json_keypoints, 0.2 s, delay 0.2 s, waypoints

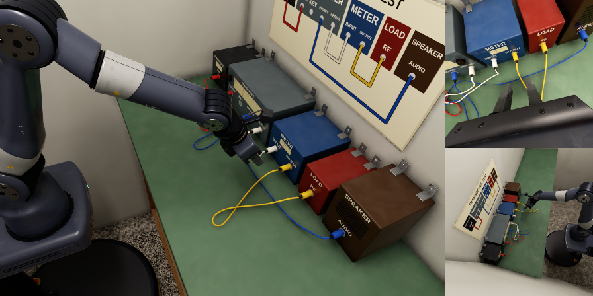R 613 -137 149, 54 0 -84, 0 -100 0, 31. Base. Camera 293 -584 730, 31 62 -72, 91 -41 4
{"arm": {"points": [548.0, -137.2, 250.3, 612.6, -111.6, 149.3, 612.7, -162.2, 149.2]}, "base": [0.0, 0.0, 0.000]}

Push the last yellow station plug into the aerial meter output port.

{"done": true}
